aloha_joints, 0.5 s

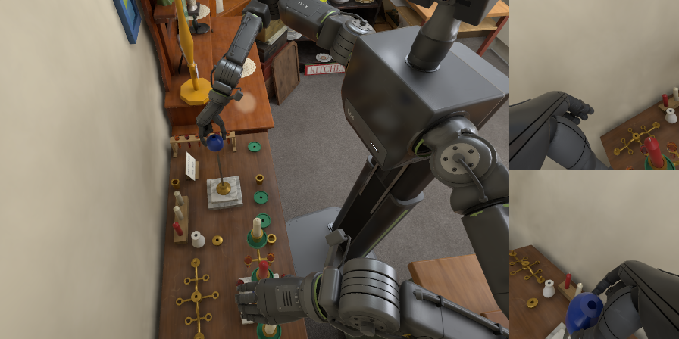R joints 104 70 -122 121 65 -30 64, 483 -203 297, -6 41 -91, 99 13 0, 32, tips 12 7 105, 12 66 106, 5 37 53, -9 35 47, -18 35 43. L joints 42 79 -28 122 81 -63 34, 476 281 420, 3 -27 -96, -98 17 -8, 81, tips 13 10 103, 18 -89 104, 3 -90 105, -11 -90 102, -24 -88 86. Torso joints 836. Base. Camera 534 386 951, -17 -55 -81, -95 30 0
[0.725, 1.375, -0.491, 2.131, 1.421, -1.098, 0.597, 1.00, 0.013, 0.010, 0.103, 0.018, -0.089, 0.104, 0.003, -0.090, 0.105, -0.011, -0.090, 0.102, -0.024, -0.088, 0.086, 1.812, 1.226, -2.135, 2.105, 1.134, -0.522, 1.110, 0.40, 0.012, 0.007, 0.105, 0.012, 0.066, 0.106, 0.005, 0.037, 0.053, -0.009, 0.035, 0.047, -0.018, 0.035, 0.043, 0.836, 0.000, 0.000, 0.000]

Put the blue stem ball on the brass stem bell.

[0.724, 1.376, -0.490, 2.131, 1.422, -1.097, 0.597, 1.00, 0.013, 0.010, 0.103, 0.018, -0.089, 0.104, 0.003, -0.090, 0.105, -0.011, -0.090, 0.102, -0.024, -0.088, 0.086, 1.653, 1.154, -2.091, 2.079, 0.879, -0.491, 1.321, 0.21, 0.014, 0.020, 0.104, 0.013, 0.055, 0.103, 0.005, 0.037, 0.053, -0.008, 0.035, 0.048, -0.018, 0.034, 0.044, 0.836, 0.000, 0.000, 0.000]
